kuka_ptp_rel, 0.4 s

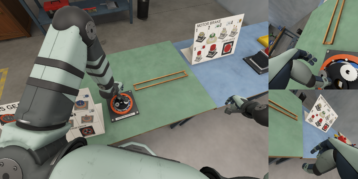R joints 148 31 -25 128 -10 24 -33, 419 -383 172, 1 0 -100, 98 -18 1, 20, tips 12 16 104, 13 62 105, 5 36 62, -8 34 55. L joints 118 -1 7 123 9 42 7, 440 170 75, -1 -1 -100, -100 0 1, 53, tips 22 1 104, 20 -65 106, 5 -65 105, -8 -33 55. Torso joints 802. Base. Head 12 60. Camera 117 11 718, 49 10 -87, 21 -98 0

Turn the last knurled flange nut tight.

R: PTP_REL {A1 -0.06, A2 -0.01, A3 0.05, A4 -0.08, A5 0.02, A6 -0.05, A7 0.05}
R: GRIP(20.6)
L: PTP_REL {A1 -0.25, A2 -2.87, A3 3.14, A4 -0.26, A5 4.69, A6 -0.42, A7 5.34}
L: GRIP(30.4)
L: SET_thumb({thumb_x -7.7, thumb_y -12.5, thumb_z -2.1})
SET_base({forward -0.2, left 0.2, turn_left 0.05})
